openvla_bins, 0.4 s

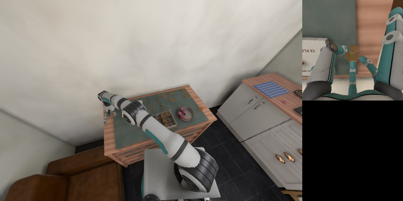R -369 125 980, 0 63 77, -76 -51 41, 36, tips 0 -26 146, 109 -35 133, 16 22 146, -15 21 146, -108 -35 133. Base. Camera 899, 0 -64 -77

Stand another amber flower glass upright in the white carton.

128 126 126 128 128 128 34 128 129 127 123 130 132 127 127 128 129 127 128 133 130 132 128 128 128
